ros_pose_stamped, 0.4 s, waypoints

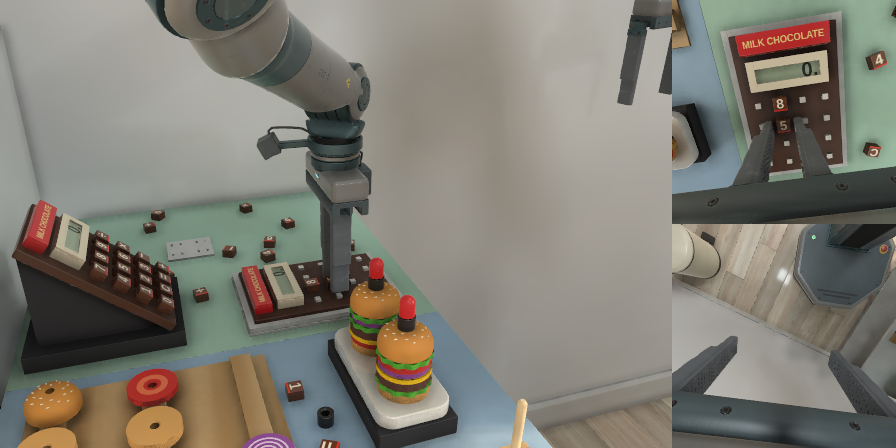R 317 -307 201, 0 0 -100, 0 100 0, 128. L 342 381 33, 0 0 -100, 95 -31 0, 29. Base. Camera -257 807 460, 74 -52 -43, -58 -81 0
right_pose: {position: {x: 0.3171, y: -0.3065, z: 0.2009}, orientation: {x: 0.000, y: -1.000, z: 0.001, w: 0.001}}
right_gripper: {position: 0.1280}
left_pose: {position: {x: 0.3423, y: 0.3813, z: 0.0329}, orientation: {x: 0.810, y: 0.587, z: 0.001, w: 0.001}}
left_gripper: {position: 0.0287}
base: {forward: 0.0000, left: 0.0000, turn_left: 0.000}

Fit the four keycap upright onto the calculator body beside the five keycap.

right_pose: {position: {x: 0.3171, y: -0.3066, z: 0.2008}, orientation: {x: 0.000, y: -1.000, z: 0.000, w: 0.000}}
left_pose: {position: {x: 0.3701, y: 0.3860, z: 0.0628}, orientation: {x: 0.872, y: 0.490, z: 0.001, w: 0.002}}
base: {forward: -0.0002, left: 0.0000, turn_left: 0.000}
